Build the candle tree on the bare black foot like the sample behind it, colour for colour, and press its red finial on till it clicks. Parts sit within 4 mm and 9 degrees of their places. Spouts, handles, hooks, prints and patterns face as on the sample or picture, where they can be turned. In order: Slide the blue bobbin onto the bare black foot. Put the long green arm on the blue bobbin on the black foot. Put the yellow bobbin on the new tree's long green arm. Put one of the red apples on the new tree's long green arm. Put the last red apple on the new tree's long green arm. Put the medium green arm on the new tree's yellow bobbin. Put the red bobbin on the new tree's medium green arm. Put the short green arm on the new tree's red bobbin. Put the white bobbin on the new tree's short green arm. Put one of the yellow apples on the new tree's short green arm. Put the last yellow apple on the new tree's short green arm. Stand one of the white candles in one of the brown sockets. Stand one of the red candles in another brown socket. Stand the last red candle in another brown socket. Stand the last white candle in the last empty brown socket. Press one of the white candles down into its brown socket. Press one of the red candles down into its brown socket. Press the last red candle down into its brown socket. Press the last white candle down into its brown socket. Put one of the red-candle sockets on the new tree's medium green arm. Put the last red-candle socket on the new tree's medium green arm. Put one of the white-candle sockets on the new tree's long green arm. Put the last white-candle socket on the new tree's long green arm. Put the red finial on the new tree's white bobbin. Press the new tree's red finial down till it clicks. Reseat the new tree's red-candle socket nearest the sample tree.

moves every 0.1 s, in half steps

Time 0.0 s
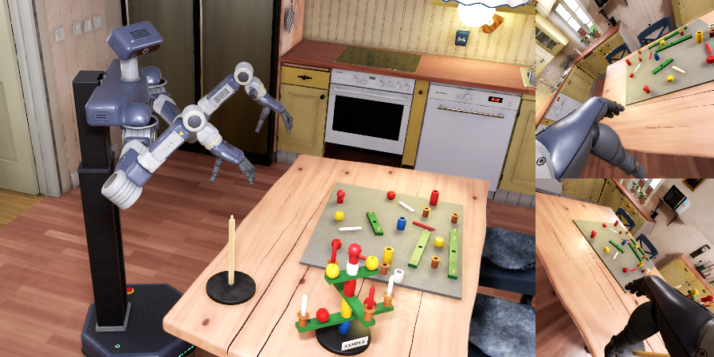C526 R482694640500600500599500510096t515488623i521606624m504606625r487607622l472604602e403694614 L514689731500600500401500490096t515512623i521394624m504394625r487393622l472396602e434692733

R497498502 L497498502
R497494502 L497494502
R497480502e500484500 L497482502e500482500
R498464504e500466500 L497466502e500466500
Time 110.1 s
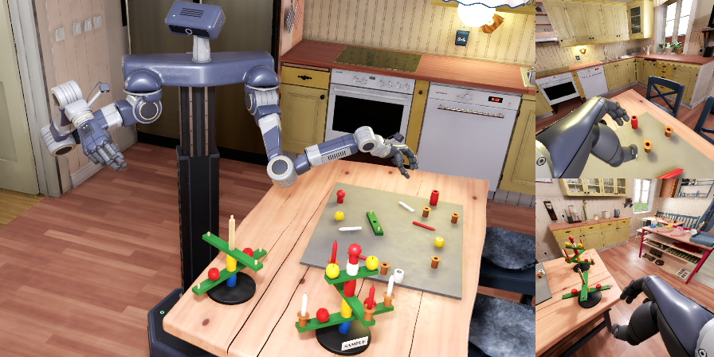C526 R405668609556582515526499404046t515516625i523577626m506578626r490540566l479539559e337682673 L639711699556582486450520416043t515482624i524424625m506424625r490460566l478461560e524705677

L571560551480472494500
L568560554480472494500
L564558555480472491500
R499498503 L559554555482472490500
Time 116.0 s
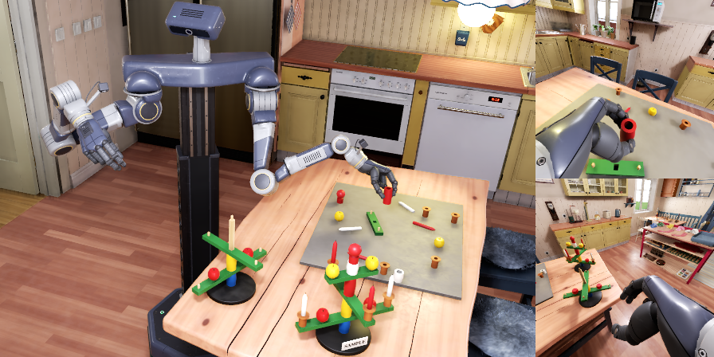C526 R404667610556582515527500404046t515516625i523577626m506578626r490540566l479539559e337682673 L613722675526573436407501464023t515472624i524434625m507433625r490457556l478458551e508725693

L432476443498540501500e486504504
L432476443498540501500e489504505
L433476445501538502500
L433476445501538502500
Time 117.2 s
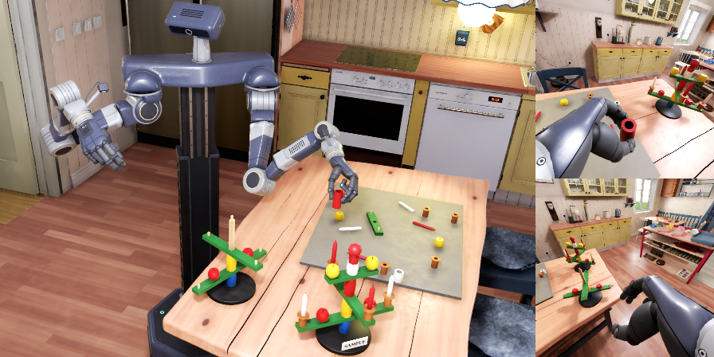C526 R404667609556582515527500404046t515516625i523577626m506578626r490540566l479539559e337682673 L565705636467573440413501549024t516472624i523433626m506433625r490457556l478458551e503721688

L432474443500538500500
L434474442500538500500
L434474442500538500500t501487496
L432474443500538500500
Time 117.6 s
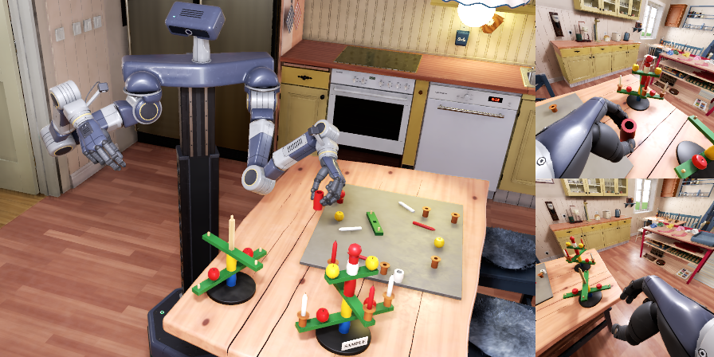C526 R404667609556582515527500404046t515516625i523577626m506578626r490540566l479539559e337682673 L549700623452574453431501572024t516472624i523434625m506434625r490457556l478458551e503716682

L432474443500538500500
L431474441498538501500
L433474440498538501500
L431474441500538500500e493460469
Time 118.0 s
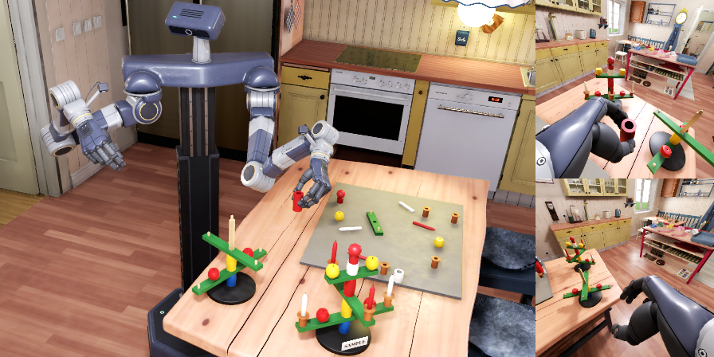C526 R404667609556582515527500404046t515516625i523577626m506578626r490540566l479539559e337682673 L532694610440574469455501589024t516472624i523434625m506434625r490457556l478458551e503710676

L432474443499536498500t501485496i499507498
L431474441497536499500
L431474441498536501500t501483495i499508498m499508497
L431474441500536500500t502482495m499509497
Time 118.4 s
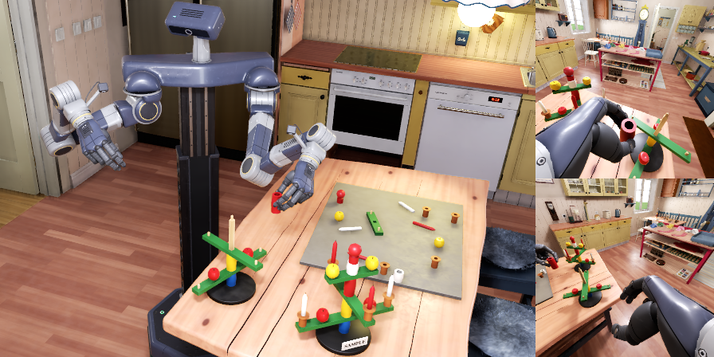C526 R404667609556582515527500404046t515516625i523577626m506578626r490540566l479539559e337682673 L516689597434574488483501599023t515472624i523434625m506434625r490457556l478458551e502700670

L432474443500536500500
L436474445498536501500
L445478452498530501500
L460484466498520501500
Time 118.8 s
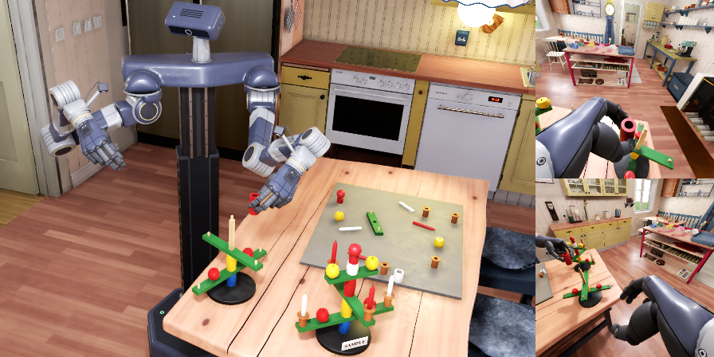C526 R404667609556582515526500404046t515516625i523577626m506578626r490540566l479539559e337682673 L501684586433574506510501599023t516472624i523434625m505434625r490457556l478458551e504686664

L476488480497512499500
L491494494t500485496m500508497
L501498502498500501500t500489497i500506498m500506498
hold
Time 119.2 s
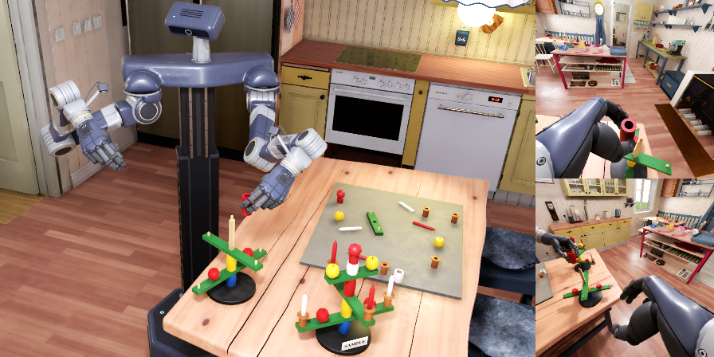C526 R404667610556582515527500404046t515516625i523577626m506578626r490540566l479539559e337682673 L498682583434574509516502599023t515472624i524434625m505434625r490457556l478458551e505682663

hold
hold
hold
L503498505
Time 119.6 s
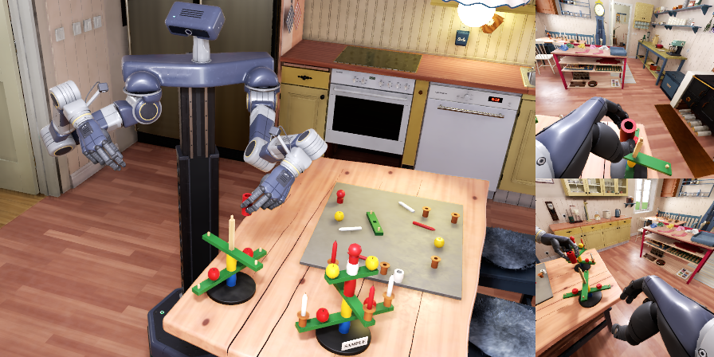C526 R404667609556582515527500404046t515516625i523577626m506578626r490540566l479539559e337682673 L498682583434574509516502599024t515472624i524434625m505434625r490457556l478458551e505683663

L504498507
hold
hold
hold
L481502507501500497500
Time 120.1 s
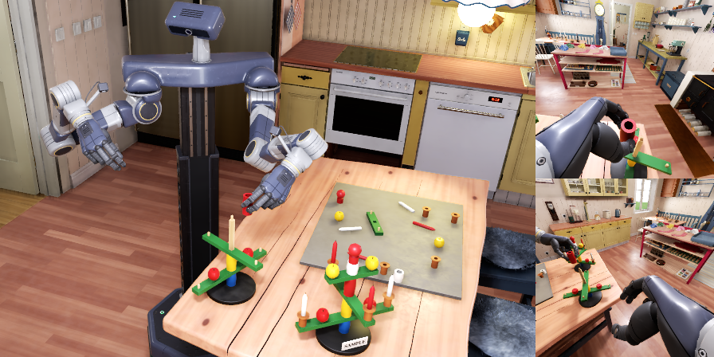C526 R404667609556582515527500404046t515516625i523577626m506578626r490540566l479539559e337682673 L498682583434574509516502599024t515472624i524434625m505434625r490457556l478458551e505683663

L461504510
L452504510501500497500
L456504508500500496500
L472508508
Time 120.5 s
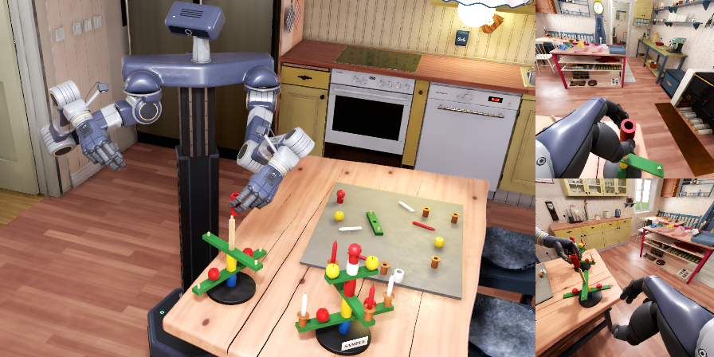C526 R404667609556582515527500404046t515516625i523577626m506578626r490540566l479539559e337682673 L489684584436576509516501599024t515472624i524434625m505434625r490457556l478458551e499686664

L491510505
L502510503
L502510503
L502512503
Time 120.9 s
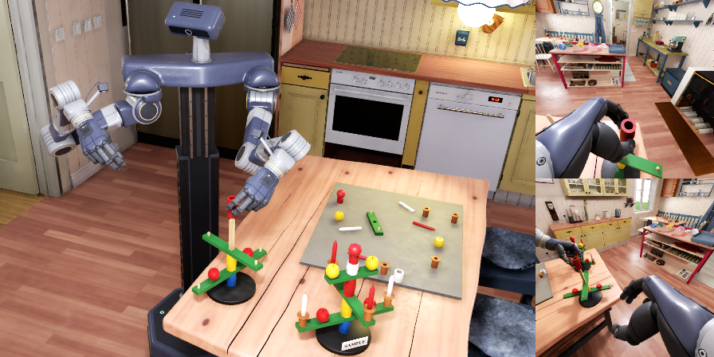C526 R404667609556582515527500404046t515516625i523577626m506578626r490540566l479539559e337682673 L488686584436576509516501599024t515472624i524434625m505434625r490457556l478458551e498688665

L500516504
L500516504
L502520503
L502530503
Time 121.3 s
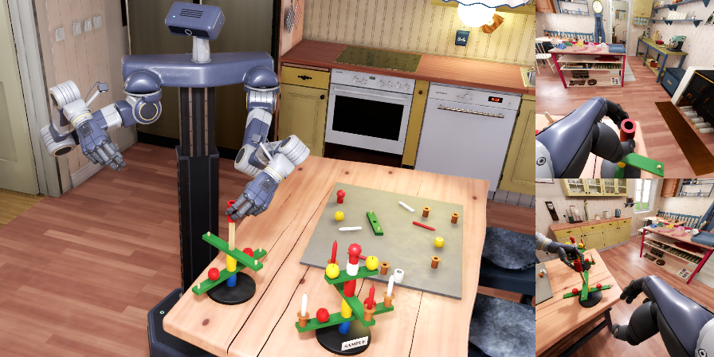C526 R404667609556582515527500404046t515516625i523577626m506578626r490540566l479539559e337682673 L487690585436576509516501599024t515472624i524434625m505434625r490457556l478458551e497691666

L502542503e494518509
L502560503
L501574502
L502572503
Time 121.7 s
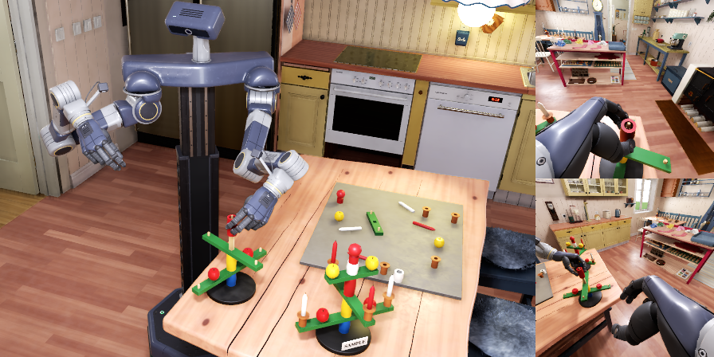C526 R404667609556582515527500404046t515516625i523577626m506578626r490540566l479539559e337682673 L487703584436576509516501599024t515472624i524434625m505434625r490457556l478458551e496697669

L502558503
L502542503
L500528504
L502512503
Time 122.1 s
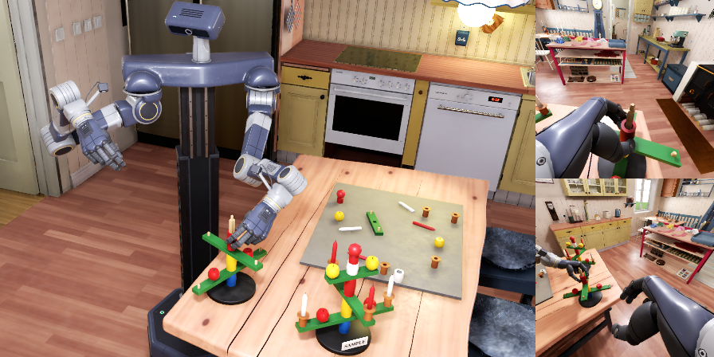C526 R404667609556582515527500404046t515516625i523577626m506578626r490540566l479539559e337682673 L488714584436576509516501599024t515472624i524434625m505434625r490457556l478458551e496702671

hold
L502500503
hold
Lt500491498i499504499m500505498
Lt500497500i500501500m500502500
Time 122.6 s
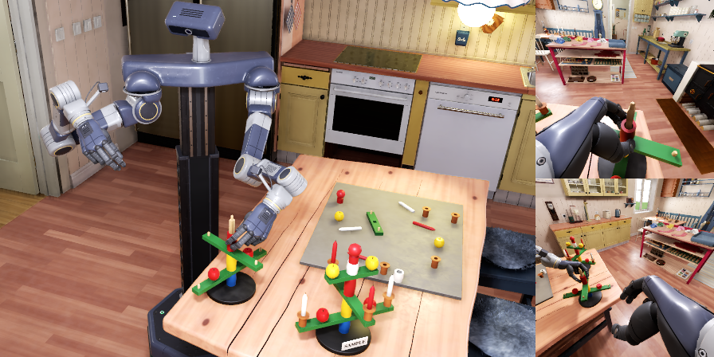C526 R404667609556582515527500404046t515516625i523577626m506578626r490540566l479539559e337682673 L488714584436576509516501599024t515473624i524434625m506434625r490457556l478458551e496702671

Lt500501500i500499500m500499500
Lt500502500i500498500m500498500
Li500498500m500498500
hold
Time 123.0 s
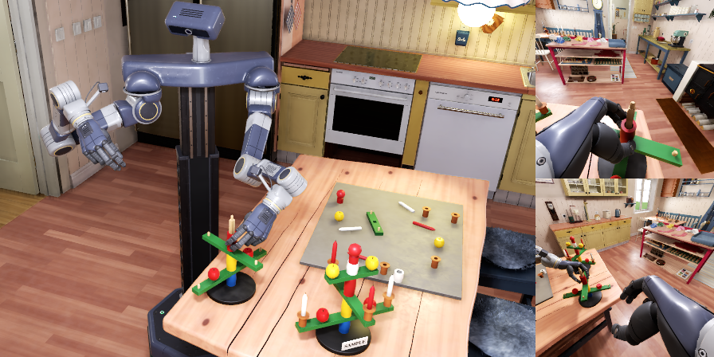C526 R404667609556582515527500404046t515516625i523577626m506578626r490540566l479539559e337682673 L488714585436576509516501599028t515475624i524432625m506432625r490457556l478458551e496702672

Lm500499500r500500501
Lt500501500i500499500r500501502l500500503
Lr500502506l501502505
Lm501499500r500501504l500501503
Lr500501507l501502504
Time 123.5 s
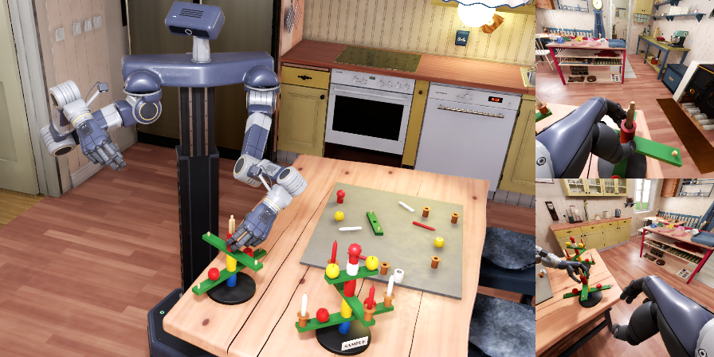C526 R404667609556582515527500404046t515516625i523577626m506578626r490540566l479539559e337682673 L488714585436576509516501599030t515476624i524431625m506430625r490459561l478460555e496702672

L504496502t500505500i500495500m500496500l501501504
L515482502m500495500l501501503
L528464499l500500502
L538448498t500502500r500500501
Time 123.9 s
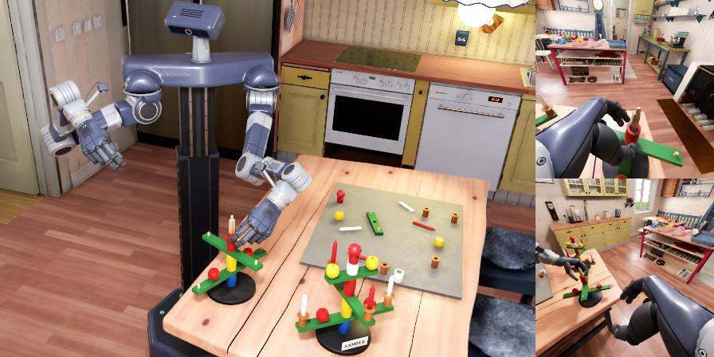C526 R404667609556582515527500404046t515516625i523577626m506578626r490540566l479539559e337682673 L491709584436576509516501599040t515480624i524426625m506425625r490460565l479461559e498700670

L543438497
L547422497500498500500
L553412498499496498500
L561412500499492498500
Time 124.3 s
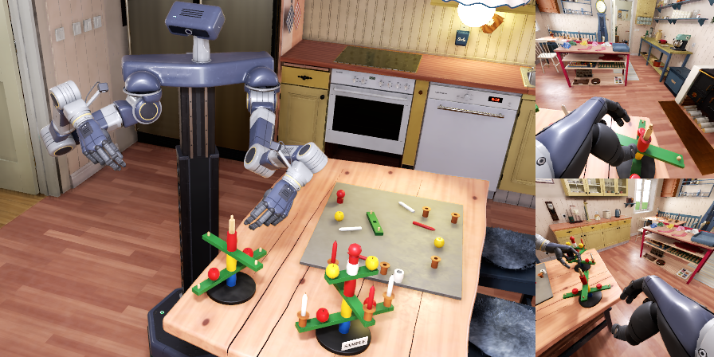C526 R404667609556582515527500404046t515516625i523577626m506578626r490540566l479539559e337682673 L502692582436577508514501599040t515481624i524426625m506425625r490460566l478461560e505689665

L570416500501490497500
L580426500500486496500
L588434502499484494500
L592446505500482493500
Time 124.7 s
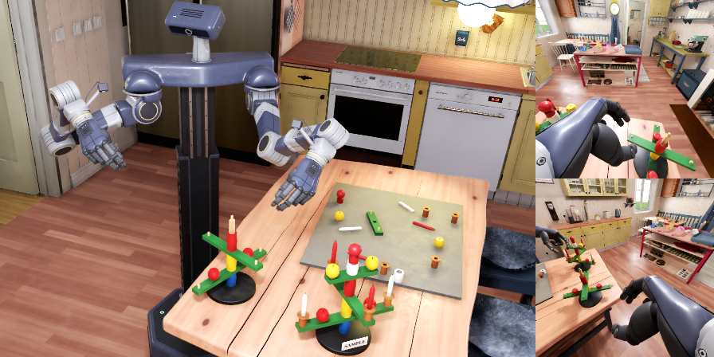C526 R404667609556582515527500404046t515516625i523577626m506578626r490540566l479539559e337682673 L518678582438579502504501600040t515481624i524426625m506425625r490460566l478461560e515677662

L597454506500478493500
L601464511500474493500
L603472515499472491500
L603482519501472490500
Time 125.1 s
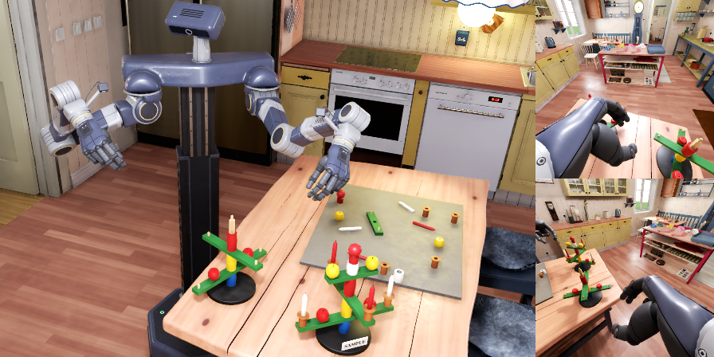C526 R404667609556582515527500404046t515516625i523577626m506578626r490540566l479539559e337682673 L543669583445583490483501599040t515481624i524426625m506425625r490460566l478461560e526670664

L604490525503470489500e531488512
L601500532503468489500e528502511
L597506537503466489500e526514512
L593514544504464488500
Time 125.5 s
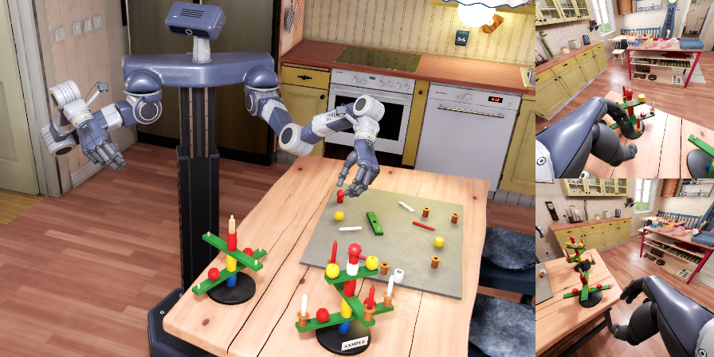C526 R404667609556582515527500404046t515516625i523577626m506578626r490540566l479539559e337682673 L566670589456587479459501591040t515481624i524426625m506425625r490460566l478461560e533670667

L586522548505464490500
L580528554507466489500
L574530560507466489500
L567534567508466490500
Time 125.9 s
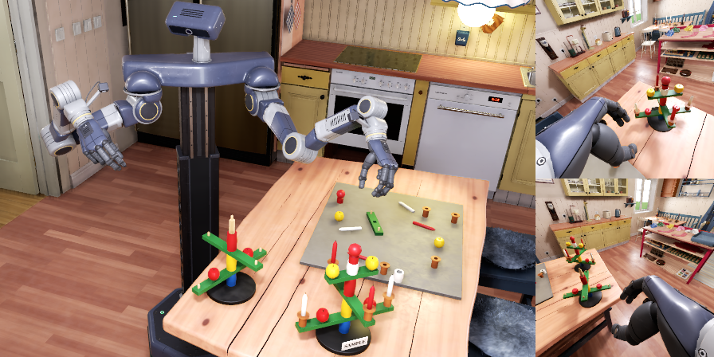C526 R404667609556582515527500404046t515516625i523577626m506578626r490540566l479539559e337682673 L584677601470592473436501577040t515481624i524426625m506425625r490460566l478461560e536679670

L560540571509466492500
L553544575509464492500
L546548580509464492500
L540550585510466494500
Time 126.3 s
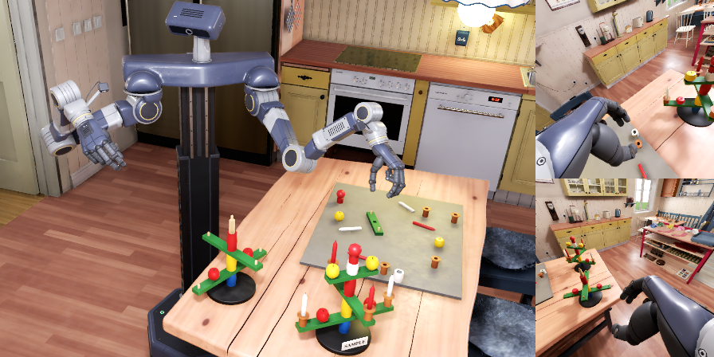C526 R404667610556582515527500404046t515516625i523577626m506578626r490540566l479539559e337682673 L596687617483595473417501556040t515481624i524426625m506425625r490460566l478461560e537691675

L535550589511468495500
L528552588511470495500
L523556587510470497500
L517556590510470497500
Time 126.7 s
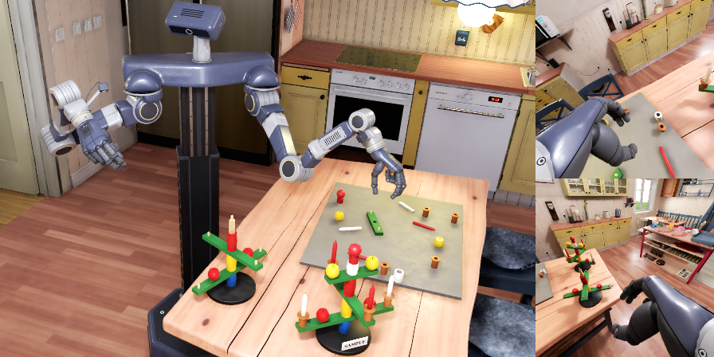C526 R404667610556582515527500404046t515516625i523577626m506578626r490540566l479539559e337682673 L603699637492597477406500535040t515481624i524426625m506425625r490460566l478461560e535704681

L513556590510472497500
L510556590511474498500
L507558589511474498500
L503560590509476499500
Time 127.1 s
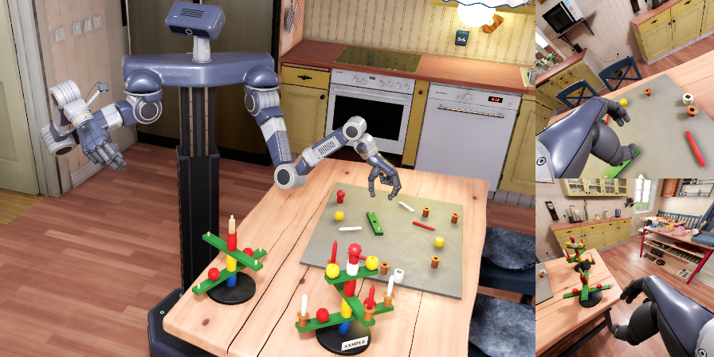C526 R404667610556582515527500404046t515516625i523577626m506578626r490540566l479539559e337682673 L605712657498599483401501515040t515481624i524426625m506425625r490460566l478461560e531716690

L499562587509476499500
L498566585509478499500
L496568582507478500500
L495570576505480501500
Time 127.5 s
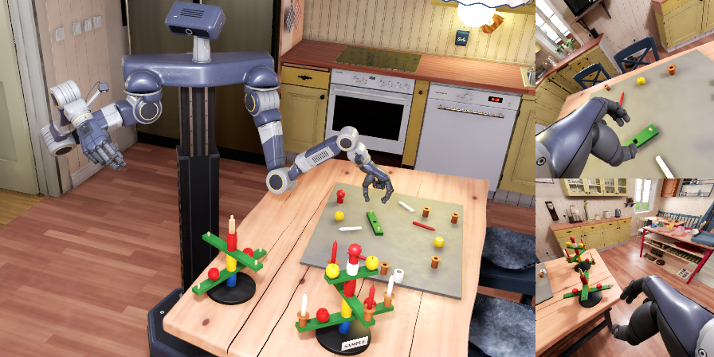C526 R404667610556582515527500404046t515516625i523577626m506578626r490540566l479539559e337682673 L605727675501599489400500498040t515481624i524426625m506425625r490460566l478461560e524726701

L494572562505484501500
L496560540
L499544522503496501500
L499524510
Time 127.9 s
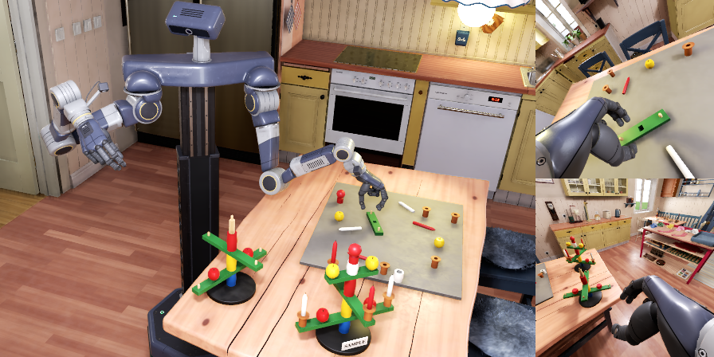C526 R404667610556582515527500404046t515516625i523577626m506578626r490540566l479539559e337682673 L604739683501600491400500491040t515481624i524426625m506425625r490460566l478461560e518732710

hold
hold
hold
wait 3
L500500500
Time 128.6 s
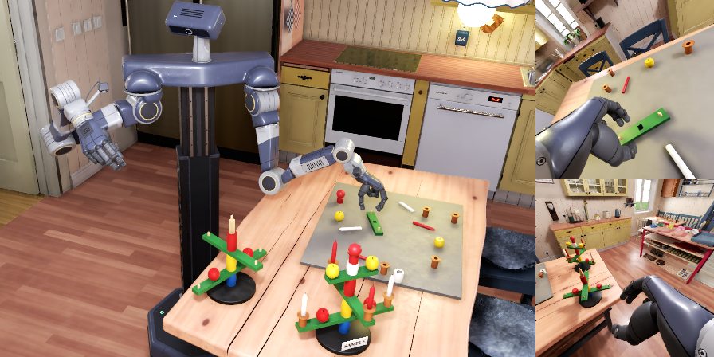C526 R404667610556582515527500404046t515516625i523577626m506578626r490540566l479539559e337682673 L604739683501600491400500492040t515481624i524426625m506425625r490460566l478461560e517732710

hold
hold
hold
L511514510
L522528517
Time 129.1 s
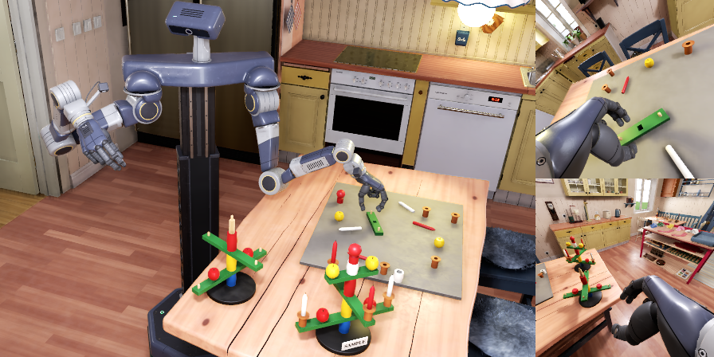C526 R404667609556582515527500404046t515516625i523577626m506578626r490540566l479539559e337682673 L605740683501600491400500492040t515481624i524426625m506425625r490460566l478461560e517732710

L519538516
L513542511
L506538506
L501528502
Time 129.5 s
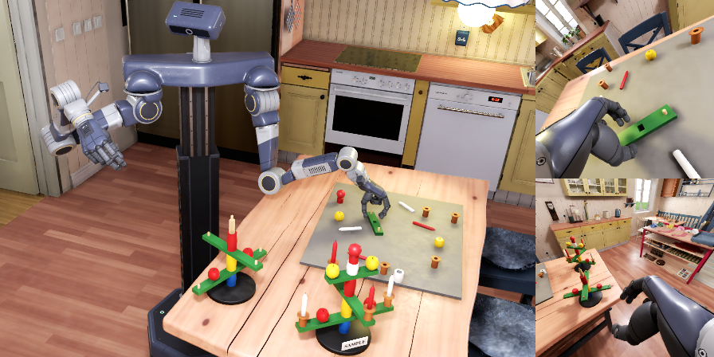C526 R404667610556582515527500404046t515516625i523577626m506578626r490540566l479539559e337682673 L608749685501600492400500492040t515481624i524426625m506425625r490460566l478461560e516733713

L500516500
hold
hold
L499498503
Lt500496500i500504500m500504500
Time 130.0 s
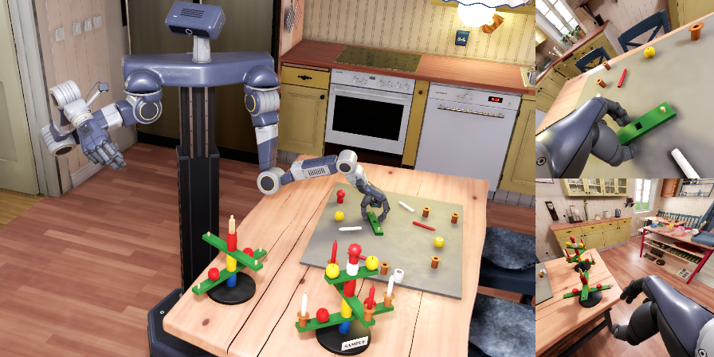C526 R404667610556582515527500404046t515516625i523577626m506578626r490540566l479539559e337682673 L608751685501600491400500492040t515481624i524426625m506425625r490460566l478461560e515733714

Lt500488500i500512500m500512500
Lt500491500i500509500m500509500
Lt500493499i499502500m500503499r500500499l501500499
Lt501485496i498505498m500505497r500500497l501500497
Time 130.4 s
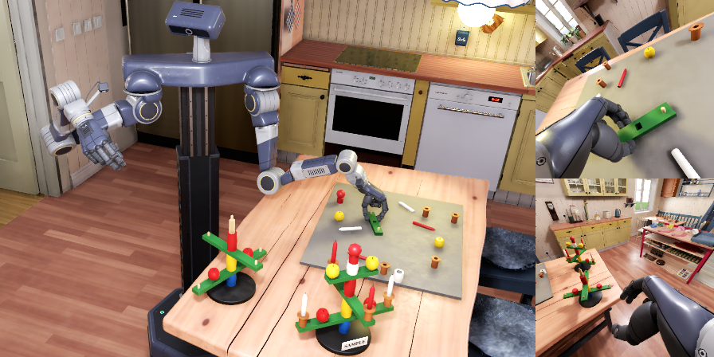C526 R404667610556582515527500404046t515516625i523577626m506578626r490540566l479539559e337682673 L608751685501600491400500492025t515473624i524433626m506433625r490460566l479461559e515733714

Lt502476492i498510497m499510496
Li499512496m499511496r500500497l501500497
Lt503477492i499513496m499512495r500500497l501500498
Ll500500498
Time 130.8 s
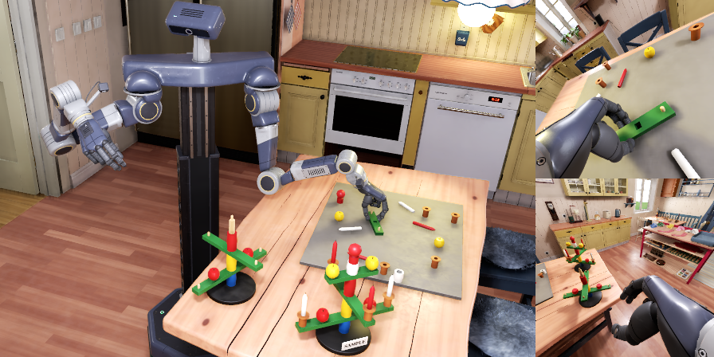C526 R404667610556582515527500404046t515516625i523577626m506578626r490540566l479539559e337682673 L608751685501600491400500492023t515471624i524434625m506434625r490460562l479461555e515733714

Lm500512496r500500497l500500498
Ll500500498
L501496502t502477492r500499497l500499498
L499480498
L494460490500502500500
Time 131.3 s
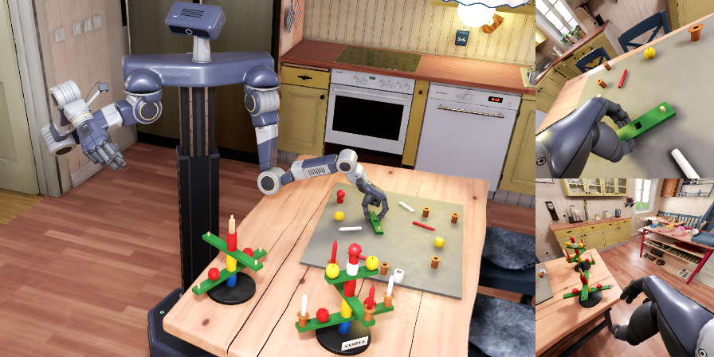C526 R404667610556582515527500404046t515516625i523577626m506578626r490540566l479539559e337682673 L608749685501600491400500492023t515471624i524434625m506434625r490459558l479460553e516733713

L482456462500506500500r500499498l500499498
L468462433500510500500
L459464417500514500500
L456464417500514500500r499499499l500499500
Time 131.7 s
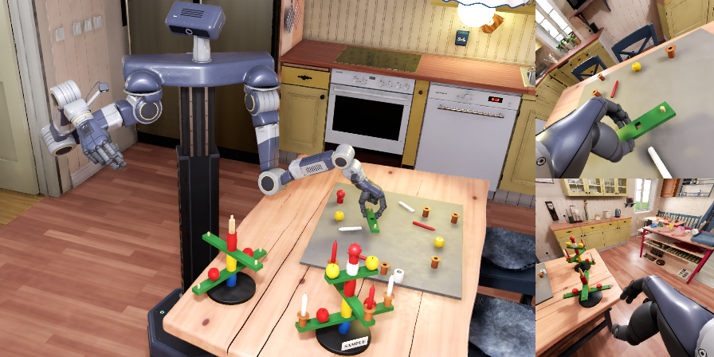C526 R404667610556582515527500404046t515516625i523577626m506578626r490540566l479539559e337682673 L601740672500600492400500499023t515471624i524434625m506434625r490458556l478459551e517731708

L453462419498514501500
L451462420498516501500
L449462424498516501500
L447462425500514500500
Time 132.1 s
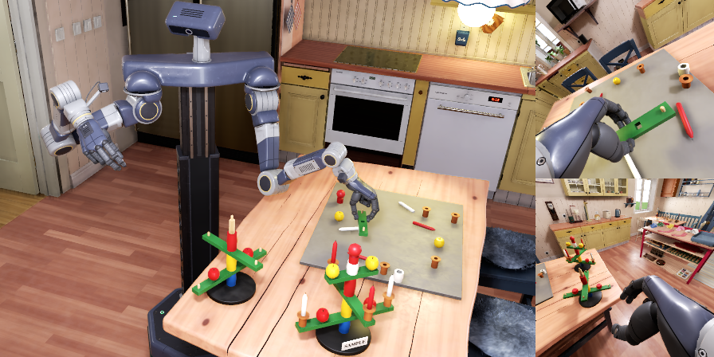C526 R404667609556582515527500404046t515516625i523577626m506578626r490540566l479539559e337682673 L590732654499600491401500510023t515471624i524434625m506434625r490458556l478458551e516728701

L444462427500514500500
L441462426498516501500
L440460429498516501500
L438460432500514500500
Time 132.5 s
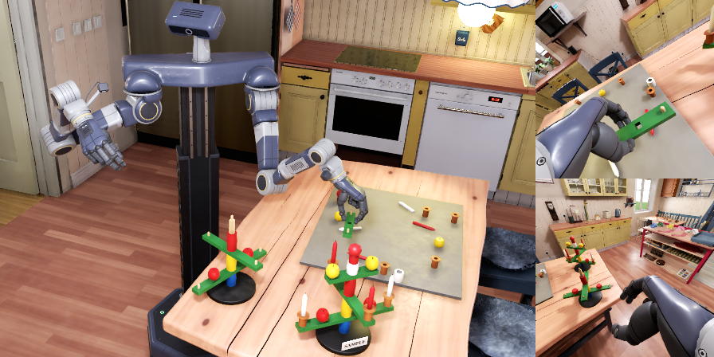C526 R404667609556582515527500404046t515516625i523577626m506578626r490540566l479539559e337682673 L577724637498600491402500522023t515471624i524434625m506434625r490458556l478458551e515724693

L434460435500514500500
L433462436498516501500
L432460438498516501500
L430460442498516501500
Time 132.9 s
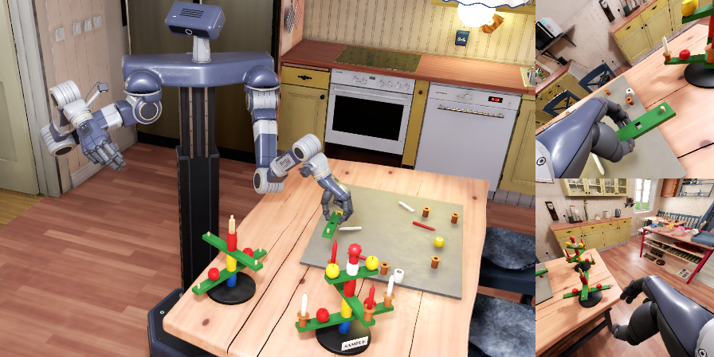C526 R404667609556582515527500404046t515516625i523577626m506578626r490540566l479539559e337682673 L562715622497600491406500533023t515471624i524434625m506434625r490458556l478458551e512718685

L426460444498516501500
L424462448498514501500
L423460451500514500500
L421460452500516500500
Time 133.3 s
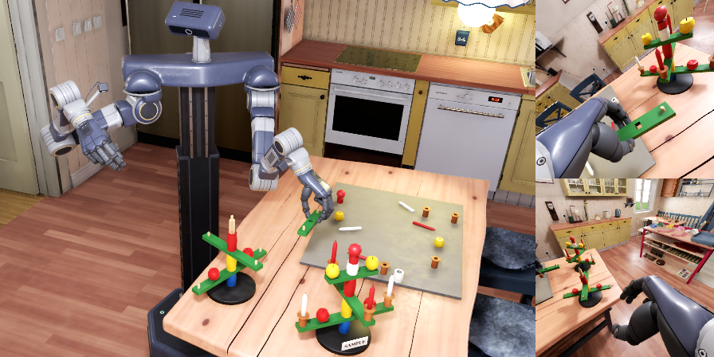C526 R404667609556582515527500404046t515516625i523577626m506578626r490540566l479539559e337682673 L544707610496600491410500543023t515471624i524434625m506434625r490458556l478458551e507711678

L421462455498516501500
L418462458498514501500
L417462459498514501500
L416462462498514501500
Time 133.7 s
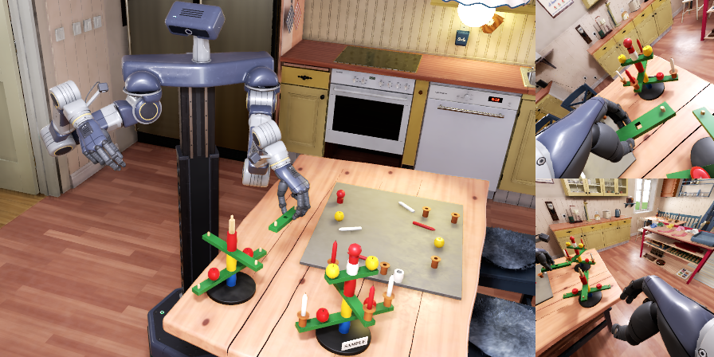C526 R404667609556582515527500404046t515516625i523577626m506578626r490540566l479539559e337682673 L525698599495600491415500553023t515471624i524434625m506434625r490458556l478458551e500704672

L414462466500514500500
L413462469500516500500
L417464471498514501500
L424466476498512501500
